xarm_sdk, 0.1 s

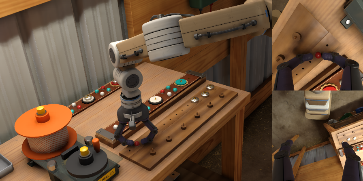R 285 16 303, 0 0 -100, 0 100 0, 126, tips 0 -74 146, 0 74 147. L 249 615 15, -1 0 -100, 34 94 0, 20, tips 0 18 130, 0 -19 131. Base. Camera -618 887 717, 83 -28 -49, -37 -92 -11
right.set_servo_cartesian([284.6, 16.5, 303.3, -179.9, -0.1, -180.0])
right.set_gripper_position(850)
right.move_thumb(0.0, -74.4, 146.1)
right.move_index(0.0, 73.6, 146.7)
left.set_servo_cartesian([249.5, 615.2, 14.8, -179.9, -0.3, 160.0])
left.set_gripper_position(136)
left.move_thumb(0.0, 18.3, 130.2)
left.move_index(0.0, -18.5, 130.5)
base.move(0.0, 0.0, 0.0)

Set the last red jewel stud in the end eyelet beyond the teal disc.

right.set_servo_cartesian([284.5, 16.3, 303.3, -179.9, -0.1, -180.0])
left.set_servo_cartesian([249.9, 615.5, 9.6, -179.9, -0.1, 160.1])
left.set_gripper_position(85)
left.move_thumb(0.0, 15.3, 130.2)
left.move_index(0.0, -13.6, 130.5)
